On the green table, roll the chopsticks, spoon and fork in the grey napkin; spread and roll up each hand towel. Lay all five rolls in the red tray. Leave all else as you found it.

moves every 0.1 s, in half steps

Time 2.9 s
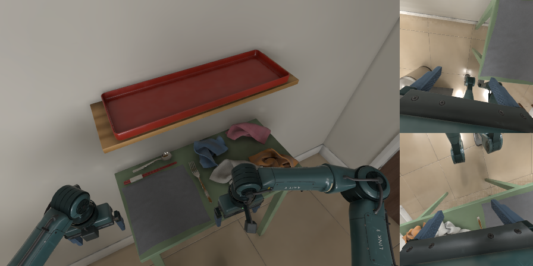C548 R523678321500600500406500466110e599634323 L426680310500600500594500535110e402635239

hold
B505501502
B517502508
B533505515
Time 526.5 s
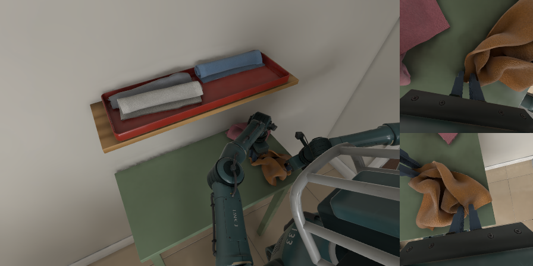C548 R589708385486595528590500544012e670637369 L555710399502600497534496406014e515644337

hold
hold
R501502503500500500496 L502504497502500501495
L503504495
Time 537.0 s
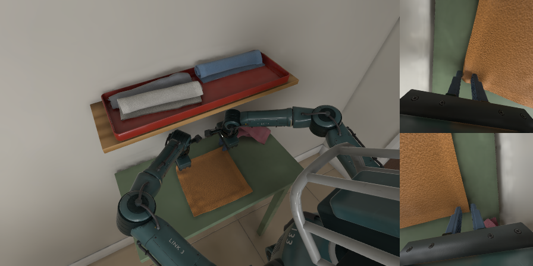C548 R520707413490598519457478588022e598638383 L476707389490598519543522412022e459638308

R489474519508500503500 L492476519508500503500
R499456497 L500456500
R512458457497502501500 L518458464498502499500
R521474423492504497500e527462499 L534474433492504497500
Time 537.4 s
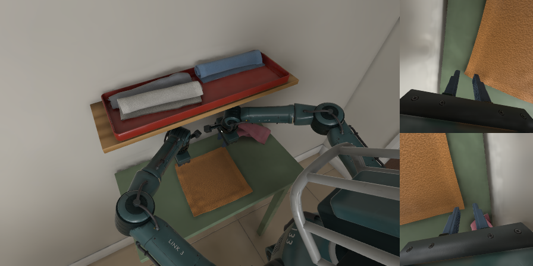C548 R520700411489597522458476587030e599634383 L476700389490597522542524413030e458635306

R526482406491504496500 L541482419491504496500
R528484403489504495500 L542482417489504495500e479478459
R526492409489504495500 L539492422486504495500e485482468
R523500417487504494500 L535502427486502495500e486490471
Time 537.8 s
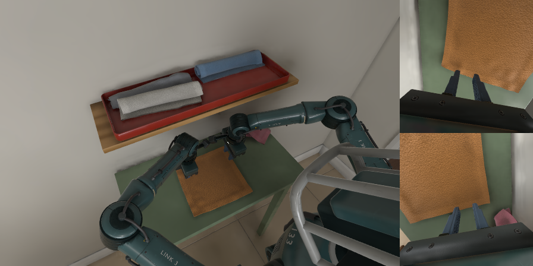C548 R525697394492598516460482590030e604627382 L484697374492598516540518410030e454631298

R524504419487502494500 L534506429487502494500e486496474
R524504419487502494500 L536504430487502494500
R524504419488502497500 L535502432487502494500
R524504427489502495500 L531504437489502495500
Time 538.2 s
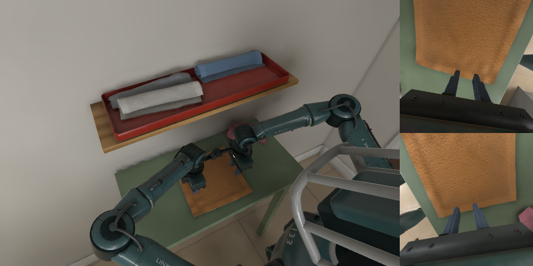C548 R531698374497600506461493592030e606626382 L492698356497600506539507408030e451630292

R514502454492502497500 L520502460
L507500486497500498500
R500502500498500499500
hold
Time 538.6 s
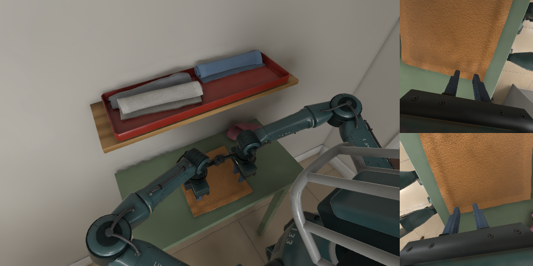C548 R533698368498600503462496592030e606626382 L494698351498600503539503408030e450631290

R500500500
hold
hold
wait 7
R506516495498500499500 L501516491498500499500
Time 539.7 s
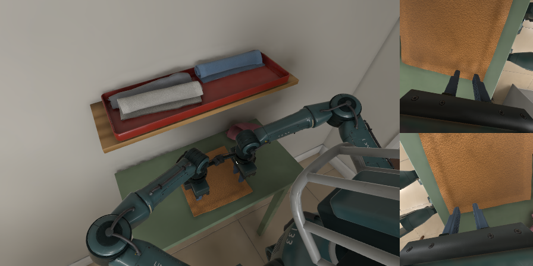C548 R533699368498600503462497592030e606626382 L494698351499600503538503408030e450631290

R512532486496498499500 L504534483497498498500
R515540486494498498500 L504542481497498498500e497512498
R513538487495498497500 L502538482496498499500
R508532491 L501528488
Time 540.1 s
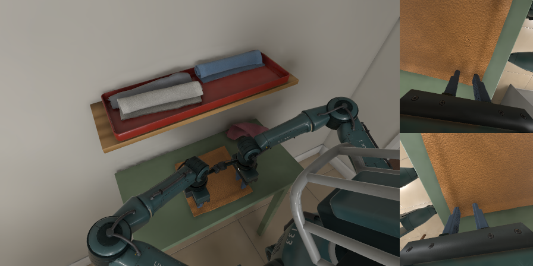C548 R536707365500600499460501592030e606630384 L495706347499600500540500408030e449633290

R502522497 L501522496
R501520498e497502501 L500518500
R500518500 L500518500
R500510500
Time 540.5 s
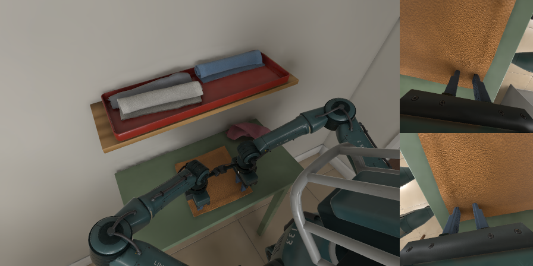C548 R536710365500600500460500592030e605631384 L495710347499600500540500408030e449635291

hold
hold
R500504500500500500495 L500506500498500499495
hold
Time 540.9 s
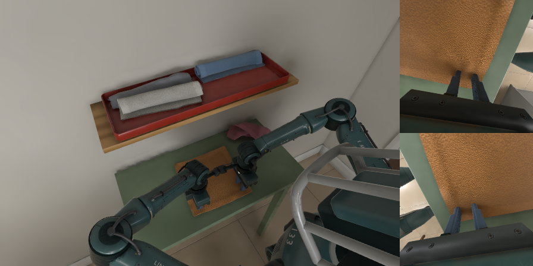C548 R536710365500600500460500592026e605631384 L495710347500600500540500408026e449635291

R500506500500500500495 L498506499500500500495
hold
R500504500498500499495 L498506499500500500495
hold
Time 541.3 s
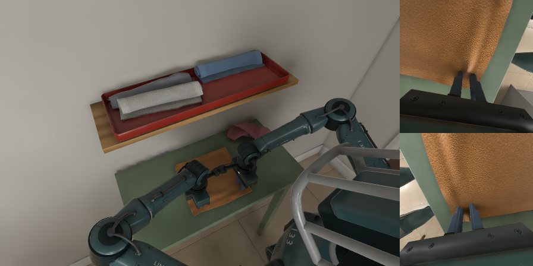C548 R536710365500600500460501592017e605631384 L495710347500600500540500408017e449635291

R499506502500500500495 L500506500498500499495
hold
R502506501500500500496 L500506500500500500496
hold
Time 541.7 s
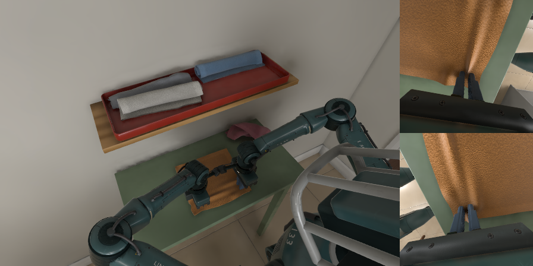C548 R536710365500600500460500592010e605631384 L495710347500600500540500408010e449635291

R502506501498500499497 L498506499500500500497
hold
L498508499497498501497
hold
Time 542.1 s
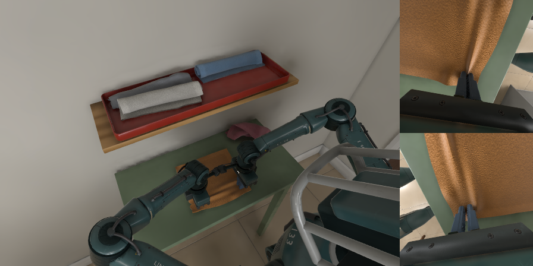C548 R536710365500600499460501592007e605631384 L495710347500600500540500408003e449635291

R502506501500500500497
R502506501500500500504 L499506497500500500500
R502506501500500500504
R502506501499500497504 L498508499498500499504
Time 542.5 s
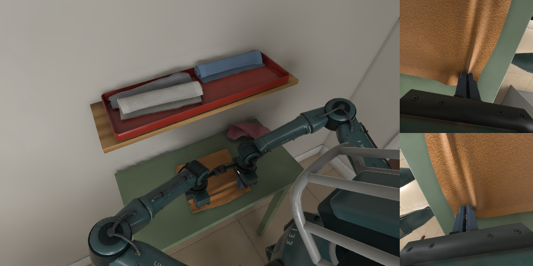C548 R535710365499600500460500592004e606631384 L495710347500600501540501408003e449635291

hold
hold
R503506502500500500500
hold
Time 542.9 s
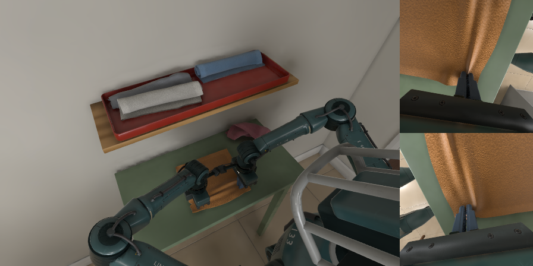C548 R535710365499600500460500592004e605631384 L495710347500600500540500408003e449635291

hold
R504488498503500499500 L502488494502500501500
R509468494506500502500 L505468489505498503500
R508454491508498503500 L506456487507498505500
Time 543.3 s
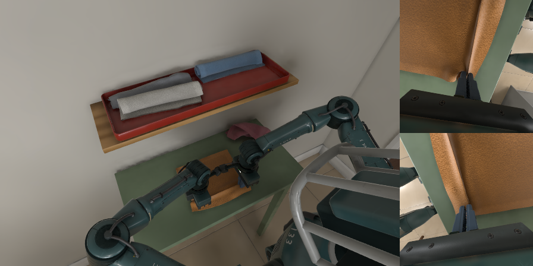C548 R536707364499600502460498592004e607629383 L496707346499600502540502409003e449634289

R507450493508498503500 L509450487507498505500
R507444493508498503500 L509444487507498505500
R510436490508500503500 L509434487507498505500e502464479
R511432488508500503500 L509430487507498505500e505460479
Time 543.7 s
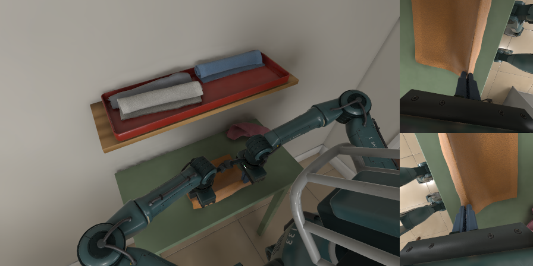C548 R538693362495600508459491591004e610622381 L498692343496600508541509409003e448628285

R510430490508498503500 L509430487508498503500
R510432490508498503500 L509432487508500503500
R510432490509498501500e518458481 L509432487507498505500
R510434492509498501500e516460480 L509434487507498505500
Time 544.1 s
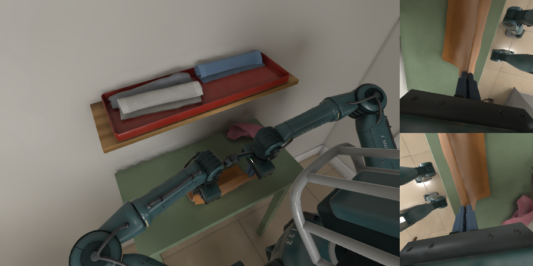C548 R540678360493599514458484589004e614613378 L500678340493599514542516411003e449622280

R508436491506498502500e515466481 L509436487
R508438491504500501500 L508436488504498501500
R507436493504500501500 L507436490503498502500
R507436493504498501500 L507436490505498503500
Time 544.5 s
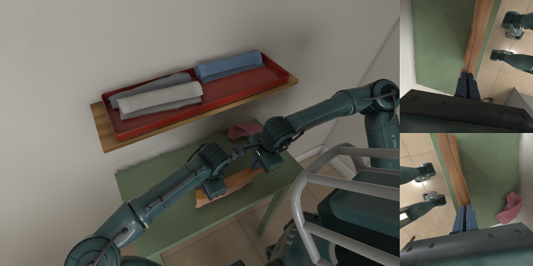C548 R542664358491598517458481588004e617606374 L502664337492598517543519412003e451616277

R507442493503498502500 L507442490e512470486
R503464495 L505464493
L501488498502500501500
R499502502501500498500
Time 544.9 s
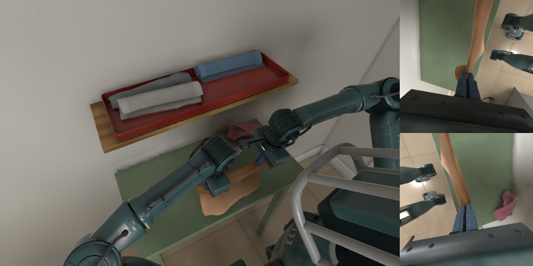C548 R542657357490598518457480588004e619603372 L503657336491598519543521412003e453612275

hold
hold
hold
hold
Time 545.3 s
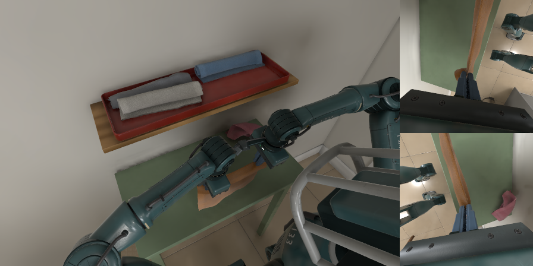C548 R542658357491598518457479588004e619603372 L503657336491598519543521412003e453612275

hold
hold
hold
hold
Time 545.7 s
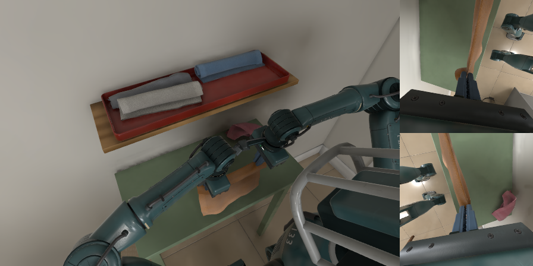C548 R542658357491598518457479588004e619603372 L503657336491598519543521412003e453612275

hold
hold
hold
hold
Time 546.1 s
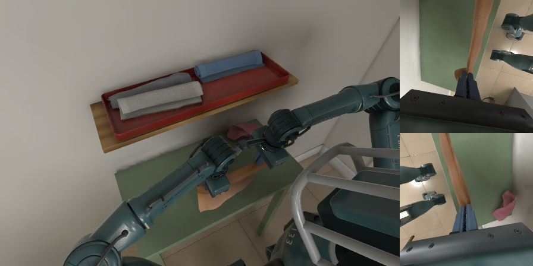C548 R542658357491598518457479588004e619603372 L503657336491598519543521412003e453612275

hold
hold
hold
hold
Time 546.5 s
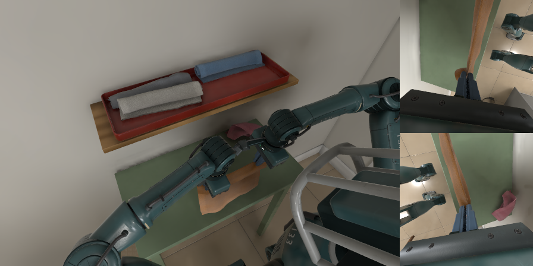C548 R542658357491598518457479588004e619603372 L503657336491598519543521412003e453612275

hold
hold
hold
hold
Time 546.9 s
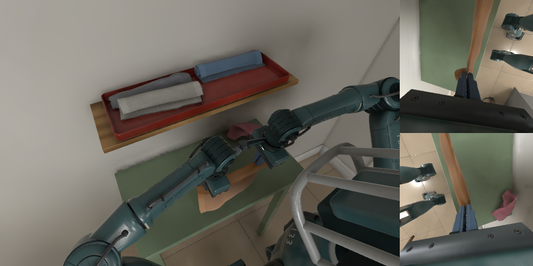C548 R542658357491598518457479588004e619603372 L503657336491598519543521412003e453612275

hold
hold
hold
hold
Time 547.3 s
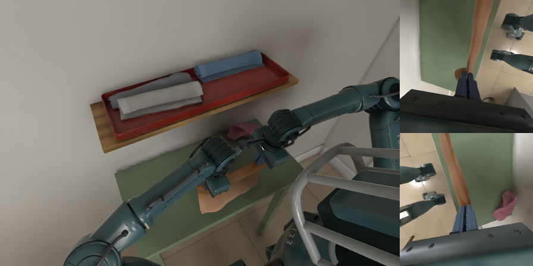C548 R542658357491598518457479588004e619603372 L503657336491598519543521412003e453612275

hold
hold
hold
hold
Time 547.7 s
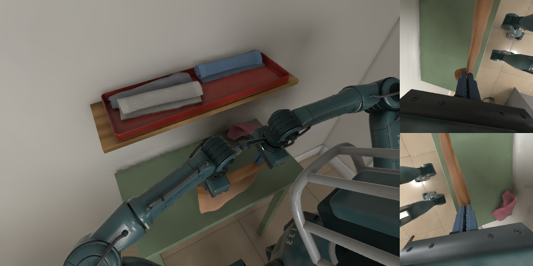C548 R542658357491598518457479588004e619603372 L503657336491598519543521412003e453612275

hold
hold
hold
hold
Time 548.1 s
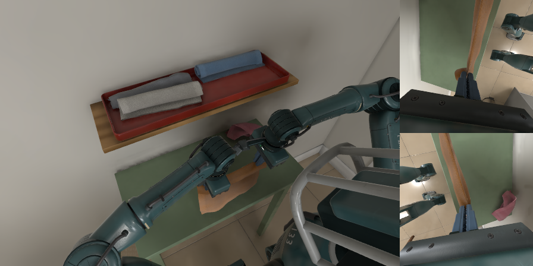C548 R542658357491598518457479588004e619603372 L503657336491598519543521412003e453612275

hold
hold
hold
hold
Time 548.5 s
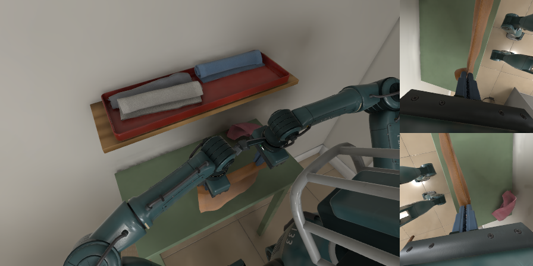C548 R542658357491598518457479588004e619603372 L503657336491598519543521412003e453612275

hold
hold
hold
hold
